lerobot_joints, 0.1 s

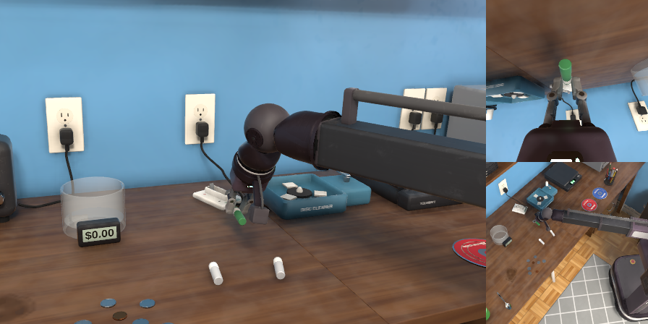R joints -73 161 207 -16 -62 41, 366 886 59, 36 38 -85, -61 78 9, 13. Torso joints 479. Camera -404 565 394, 89 36 -29, 39 -92 4
{"j1.pos": -73.3, "j2.pos": 161.0, "j3.pos": 206.5, "j4.pos": -15.7, "j5.pos": -61.8, "j6.pos": 40.6, "grip.pos": 19, "t1.pos": 479.0}

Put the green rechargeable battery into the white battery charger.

{"j1.pos": -71.2, "j2.pos": 159.6, "j3.pos": 204.8, "j4.pos": -8.6, "j5.pos": -54.9, "j6.pos": 33.8, "grip.pos": 1, "t1.pos": 479.0}
